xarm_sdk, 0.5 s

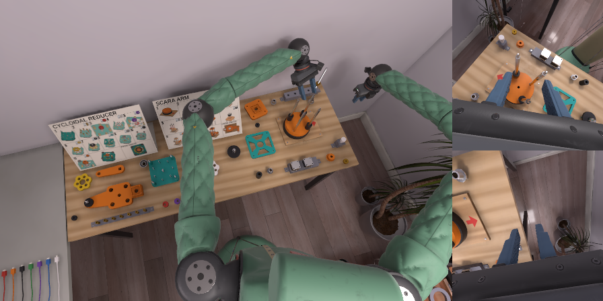R 936 -437 180, 1 0 -100, 33 -94 0, 28. L 849 -139 328, -49 -42 -77, -65 76 0, 52. Base. Camera 170 178 1329, 35 3 -94, 8 -100 0
right.set_servo_cartesian([935.8, -437.2, 180.3, 179.7, -0.3, 19.5])
right.set_gripper_position(214)
left.set_servo_cartesian([849.4, -139.1, 327.7, -179.9, -39.9, -139.5])
left.set_gripper_position(402)
base.move(0.0, 0.0, 0.0)

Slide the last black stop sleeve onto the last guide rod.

right.set_servo_cartesian([935.8, -437.9, 180.0, 179.8, -0.3, 19.5])
left.set_servo_cartesian([746.2, -81.7, 297.1, -180.0, -40.0, -126.4])
left.set_gripper_position(400)
